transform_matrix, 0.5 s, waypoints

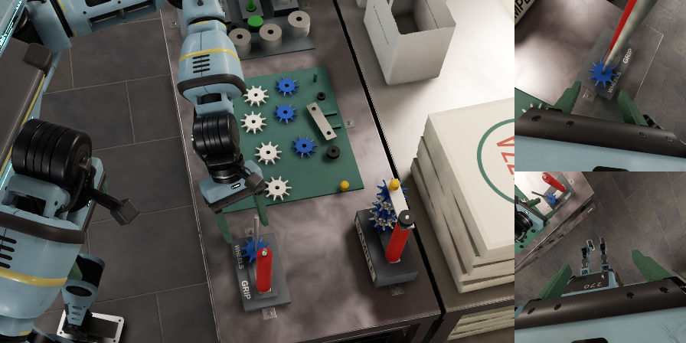R 336 -145 403, 0 1 -100, 0 -100 -1, 110. L 506 86 47, 34 -41 -85, -77 -64 0, 68. Base. Camera 658 -548 1334, -10 51 -86, 98 21 0
right matrix: 1.000 -0.001 0.000 0.336 -0.001 -1.000 0.005 -0.145 0.000 -0.005 -1.000 0.403; gripper: 0.110
left matrix: 0.543 -0.768 0.340 0.506 -0.648 -0.641 -0.411 0.086 0.534 0.003 -0.845 0.047; gripper: 0.068
base: 0.000 0.000 0.000

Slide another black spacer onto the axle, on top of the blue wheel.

right matrix: 1.000 -0.001 0.001 0.336 -0.001 -1.000 0.004 -0.145 0.001 -0.004 -1.000 0.403
left matrix: 0.319 -0.928 0.195 0.484 -0.783 -0.374 -0.498 0.211 0.535 0.006 -0.845 0.045
